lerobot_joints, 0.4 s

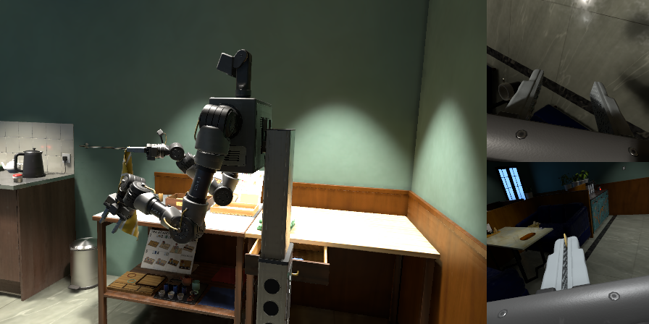R joints 15 -3 -22 124 -11 -46 8, 576 -19 1285, 87 49 3, 49 -87 5, 2. L joints 9 4 -7 111 -35 -86 -46, 538 194 997, 55 -2 -84, -84 -2 -55, 56. Torso joints 939. Base. Camera -288 1340 1423, 24 -96 -12, -97 -24 3
{"right_j1.pos": 15.0, "right_j2.pos": -3.0, "right_j3.pos": -21.7, "right_j4.pos": 124.0, "right_j5.pos": -11.3, "right_j6.pos": -46.0, "right_j7.pos": 8.5, "right_grip.pos": 2, "left_j1.pos": 9.1, "left_j2.pos": 4.3, "left_j3.pos": -7.2, "left_j4.pos": 111.3, "left_j5.pos": -34.9, "left_j6.pos": -86.0, "left_j7.pos": -45.9, "left_grip.pos": 50, "t1.pos": 939.2, "forward.pos": 0.0, "left.pos": 0.0, "turn_left.pos": 0.0}

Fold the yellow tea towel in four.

{"right_j1.pos": 15.2, "right_j2.pos": -2.9, "right_j3.pos": -21.6, "right_j4.pos": 123.5, "right_j5.pos": -11.5, "right_j6.pos": -45.8, "right_j7.pos": 8.8, "right_grip.pos": 3, "left_j1.pos": 9.4, "left_j2.pos": 4.4, "left_j3.pos": -7.4, "left_j4.pos": 110.8, "left_j5.pos": -34.9, "left_j6.pos": -85.9, "left_j7.pos": -45.8, "left_grip.pos": 50, "t1.pos": 939.2, "forward.pos": -124.8, "left.pos": 0.0, "turn_left.pos": -0.1}
